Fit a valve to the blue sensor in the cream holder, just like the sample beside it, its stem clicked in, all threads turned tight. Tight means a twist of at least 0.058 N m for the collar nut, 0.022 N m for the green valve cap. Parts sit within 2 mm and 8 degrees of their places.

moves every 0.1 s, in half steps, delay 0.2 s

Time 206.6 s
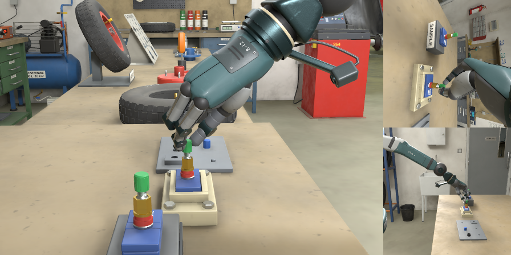C516 R498540375463584540426500432002t515534624i516559626m506544575e617458386

R494502504466538478500t501505498i501494498m500500498
R490500508448564470500t501510497i501491497m500500497
R490500512434584472500m500500497
R494502514430594480500t501510497i501491497m500500497
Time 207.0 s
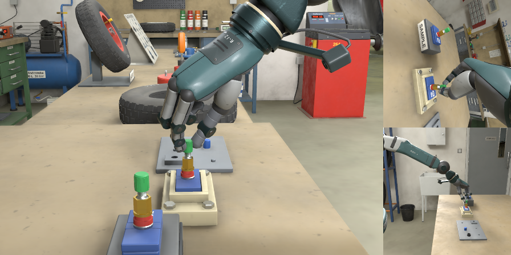C516 R498540376486596526410498456000t515535624i516557625m506544573e612460386

R500504514430596494500m500500497
R504506514428594506500m500500497
R508508512432584516500t502510497m500500497
R510510512438570524500
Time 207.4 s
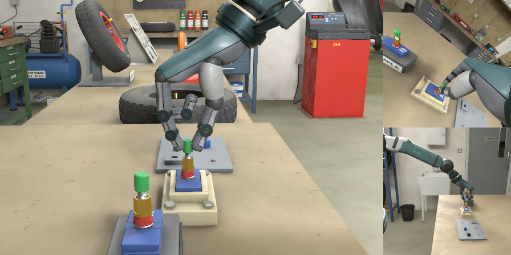C516 R498541376494598479403499523000t515536624i516557625m507544569e613460387

R508508508456548522500m500500497
R506506504478522512500
R502504502
Rm500500497
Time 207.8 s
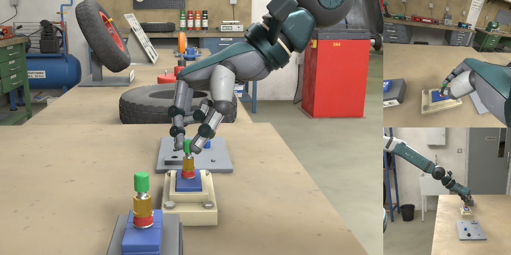C516 R498541377470584456417500556000t516536624i516557625m507544566e618458388

hold
R500502500502498498500t500505499i501495499m500500499
R500502500506494498500t499500500i500500501m500500502
R498500498510490494500t500498500i500502500
